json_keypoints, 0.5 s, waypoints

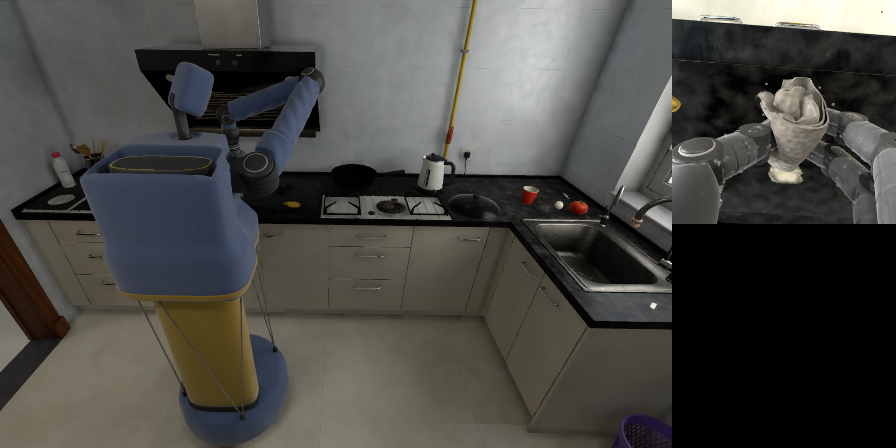R 592 0 1019, 16 0 -99, 0 100 0, 16, tips 0 -10 176, 15 33 178, -15 26 179. Base. Camera -1049 -523 1754, 85 0 -53, 1 -100 1
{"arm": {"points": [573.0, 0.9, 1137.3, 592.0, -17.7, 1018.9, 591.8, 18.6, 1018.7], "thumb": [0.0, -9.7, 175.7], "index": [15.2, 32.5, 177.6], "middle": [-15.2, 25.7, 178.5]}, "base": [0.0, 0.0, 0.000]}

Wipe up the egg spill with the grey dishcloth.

{"arm": {"points": [573.0, 0.7, 1137.4, 592.0, -10.5, 1019.0, 591.8, 11.1, 1018.9], "thumb": [0.0, -4.1, 173.6], "index": [15.2, 28.2, 176.6], "middle": [-15.2, 17.1, 175.6]}, "base": [-0.1, 0.2, 0.000]}
